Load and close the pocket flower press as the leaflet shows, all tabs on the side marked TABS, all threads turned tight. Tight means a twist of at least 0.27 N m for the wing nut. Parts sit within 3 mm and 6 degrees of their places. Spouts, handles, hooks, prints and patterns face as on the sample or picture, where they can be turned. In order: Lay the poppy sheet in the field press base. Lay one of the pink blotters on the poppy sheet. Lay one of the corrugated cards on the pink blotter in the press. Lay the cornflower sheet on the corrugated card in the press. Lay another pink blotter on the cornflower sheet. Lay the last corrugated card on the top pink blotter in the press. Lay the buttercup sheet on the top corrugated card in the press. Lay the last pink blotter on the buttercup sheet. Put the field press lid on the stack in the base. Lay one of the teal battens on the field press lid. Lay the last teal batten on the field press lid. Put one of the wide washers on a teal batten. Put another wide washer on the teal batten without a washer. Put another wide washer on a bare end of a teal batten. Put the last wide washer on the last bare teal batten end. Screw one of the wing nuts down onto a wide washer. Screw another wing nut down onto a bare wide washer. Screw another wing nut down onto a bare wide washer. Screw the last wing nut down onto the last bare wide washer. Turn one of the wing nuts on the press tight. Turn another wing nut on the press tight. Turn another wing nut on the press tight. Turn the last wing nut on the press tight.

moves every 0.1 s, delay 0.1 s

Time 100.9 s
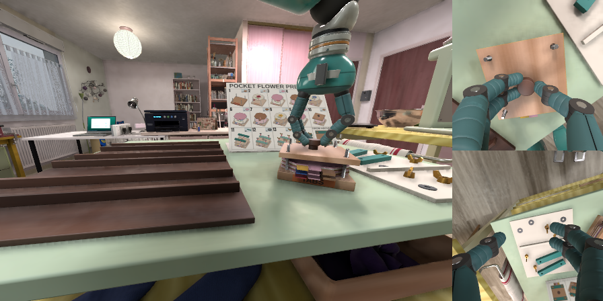C513 R611481289500600500400500510060t500461645i512538646m488538646e634444222 L546511322506599509578501437014t500516645i512486646m488484646e471442300

L500504499
L500503500
hold
hold
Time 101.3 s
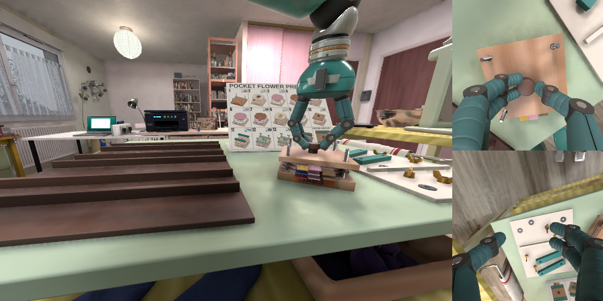C513 R611481289500600500400500510060t500461645i512538646m488538646e634444222 L546513322506599509578501437014t500516645i512486646m488484646e471443300

Lt500487495i500508497m500512495
Lt500494498i500504499m500506498
Lt500501500i500499500m500499500
Lt500502500i500498500m500498500
Lt500503500i500497500m500497500
Lt500503500i500496500m500497500
Lt500508500i500491500m500492500
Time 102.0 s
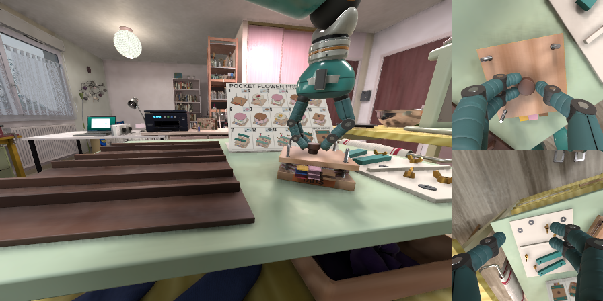C513 R611481289500600500400500510060t500461645i512538646m488538646e634444222 L546513322506599509578501437020t500519645i512483646m488481646e471443300

Lm500494500
Lm500495500
Li500497500
Lt500501500
L500493500
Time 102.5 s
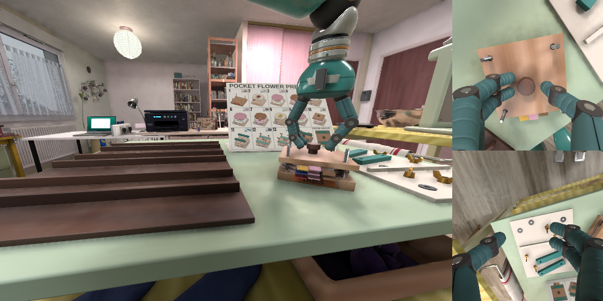C513 R611481289500600500400500510060t500461645i512538646m488538646e634444222 L546513322506599509578501437035t500527645i512475646m488474647e471443300

L500482500
L500477500
L500478500
L500486500
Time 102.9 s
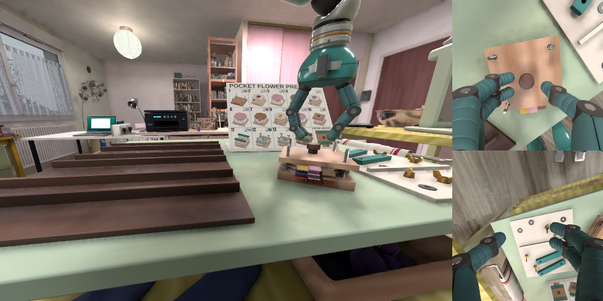C513 R611481289500600500400500510060t500461645i512538646m488538646e634444222 L546506322506599509578501437036t500527645i512474646m488474647e470440299

L500495500
hold
hold
R496504511500505500500t500506500i500494500m500494500 L496502511502506497500t500506500i500494500m500494500
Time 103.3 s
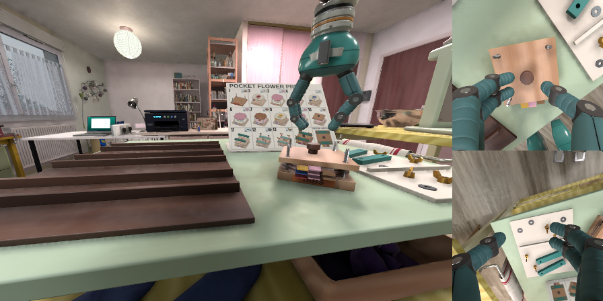C513 R611481289500600500400500510060t500461645i512538646m488538646e634444222 L546503322506599509578501437036t500527645i512474646m488474647e470439299

R493509524500510500500t500512500i500488500m500488500 L493505522505513493500t500515500i500485500m500486500
R489513535500515500500t500512500i500488500m500488500 L490507530507518489500t500522500i500478500m500478500
R486516541500519500500t500501500i500499500m500499500 L489507533509522486500t500526500i500473500m500474500
R485517544500520500500t500504499i500497499m500497499 L488506530509523484500t500528500i500473500m500472500
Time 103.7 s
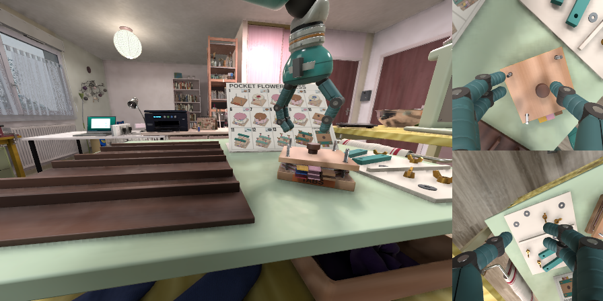C513 R608486301500600500404500527040t500471645i512528647m488528647e633443230 L544505333521597514562498422068t500544646i512458647m488458647e462441302

R486517544500520500500t500503500i500497500m500497500 L489505525508523484500t500528500i500472500m500472500
R486517544501520500500t500504500i500497500m500497500e484499540 L489505521508523484500t500521498i500477497m500477497
R486518544501520499500t500506499i500495499m500495499e481499540 L489504516507522484500t500512497i500486497
R486517545501520499500t500502500i500498500m500498500e479502539 L487503510505522484500t500506498
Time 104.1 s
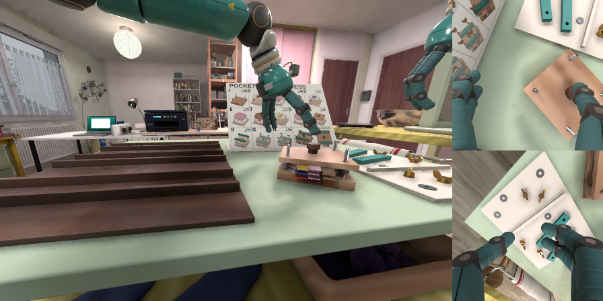C513 R603494328500600499416500554035t500474645i512526646m488526646e630443257 L541507349548586514533498406126t500575645i512426646m488426646e445450312

R486517544501520500500t500502500 L485503506504522484500t500503498
R486517544501520500500t500505499i500496500m500496500 L482504502503522483500
R486518544501519500500t500501500i500499500m500499500 L480502499502522483500
R487522540501518500500t500505499i500496499m500496499 L477503496502522484500
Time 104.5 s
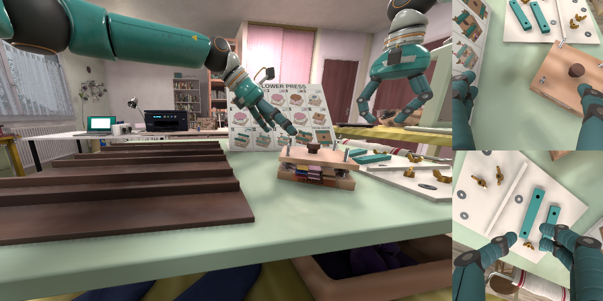C513 R597501348500600500436500577028t500478644i512523646m488523646e619446274 L535508351571571499500499400126t500578643i512423644m488423645e430465313

R489526534501515500500t500497501i500501500m500501500 L474503492501522484500
R494525521501509500500i500501501m500501501 L470503490500521484500
R498521508500504499500t500496501 L468502489499520484500
R500512501e498502502 L472501491499517487500
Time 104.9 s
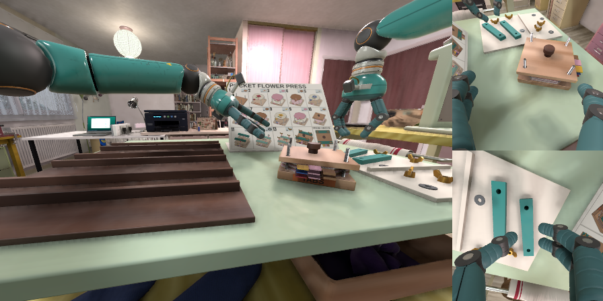C513 R593512360500600500452500588029t500477645i512523646m488523646e609452287 L522508347582552475469504405126t500579643i512423644m488423644e421481310

R499504500 L479502493500512491500
L489501496500507496500
hold
hold
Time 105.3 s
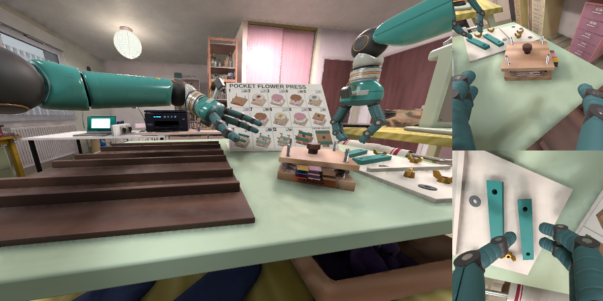C513 R593514360500600500452501588031t500476645i512523647m488523647e608453287 L515508344582542462455508411126t500579643i512423644m488423644e419488308

L501500500500500500500
R500501500
R500508498
R499515497
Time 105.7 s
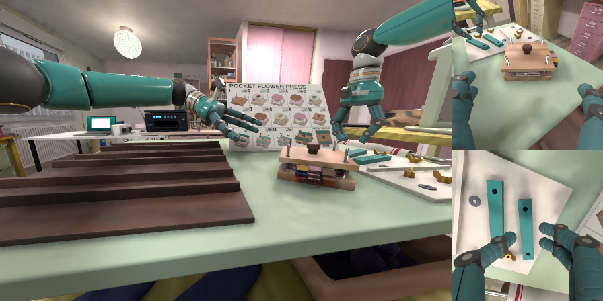C513 R593515360500600500452500588031t500476645i512523647m488523647e608453287 L515508344582542462455508411126t500579643i512423644m488423644e419487308

R500517497
R499515499
R499513499
R500512500
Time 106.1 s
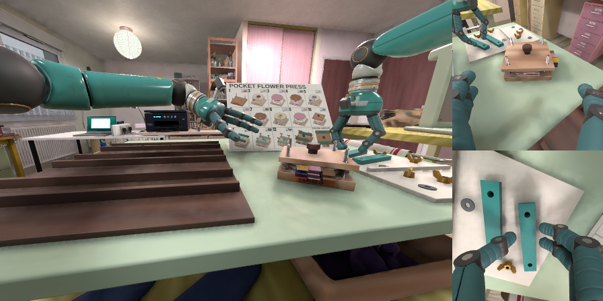C513 R592521359501600500452501588031t500476645i512523647m488523647e609456287 L515508344582542462455508411126t500579643i512423644m488423644e419487308

R500507500
hold
R500500500
hold
Rt500504500i500495500m500495500
hold
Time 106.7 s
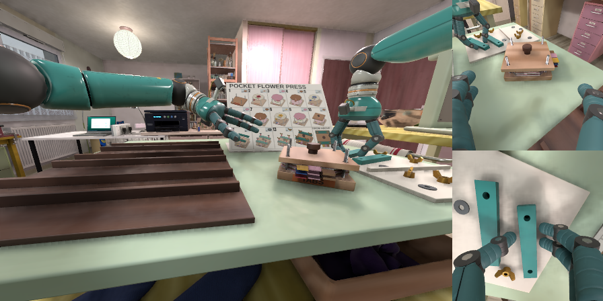C513 R593524359501600500452501588031t500476645i512523647m488523647e609457287 L515508344582542462455508411126t500579643i512423644m488423644e419487308

Rt500504500i500494500m500494500
Rt500504500i500494500m500494500
Rt500504500i500494500m500494500
Rt500501499i500499499m500498499
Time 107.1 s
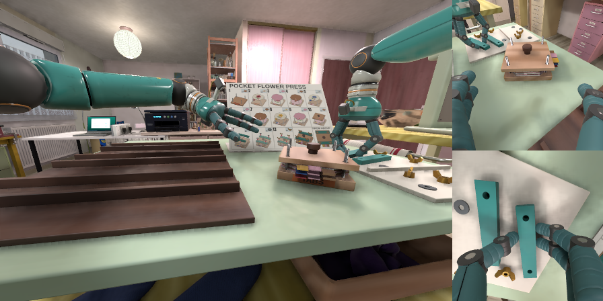C513 R593524359501600500452501588021t500480645i512518647m488518647e609457287 L515508344582542462455508411126t500579643i512423644m488423644e419487308

Rt500505498i500497498m500496498
Rt500509496i500494497m500494497
Rt500511496i500492497m500492497
hold
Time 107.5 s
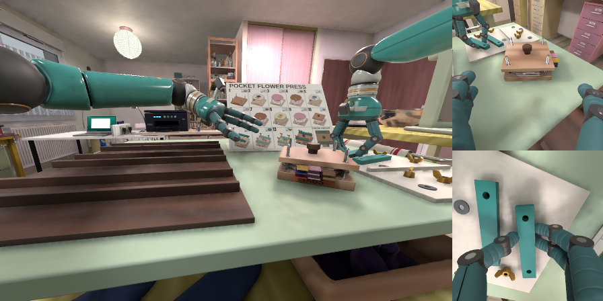C513 R593524359501600500452501588019t500480645i512517646m488517647e609457287 L515508344582542462455508411126t500579643i512423644m488423644e419487308

hold
R500486500
R500470500
R499457500e497479497
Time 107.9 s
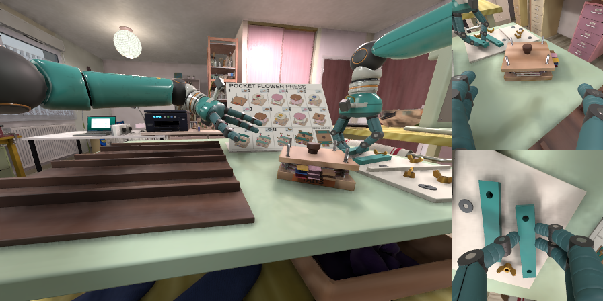C513 R593520359501600500452501588019t500481645i512517646m488517647e609456287 L515508344582542462455508411126t500579643i512423644m488423644e419487308

R496453498500502500500
R481464491500511500500
R464481483500521500500
R455492479500527500500
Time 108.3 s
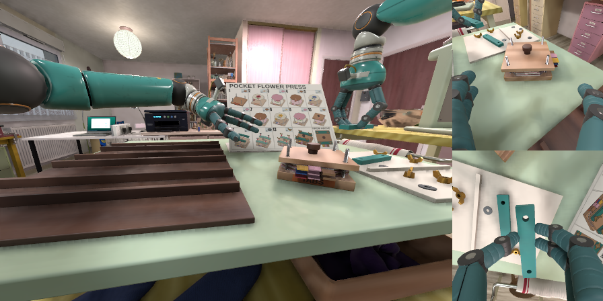C513 R585503349500600500464500593019t500481645i512517646m488517647e606448278 L513508339582542461453508412126t500579643i512423644m488423644e417487304

R452498477500529500500e498490498
R451500477499529500500e494489500
R451500477499529501500e490488503
R451501477500529501500e488491506
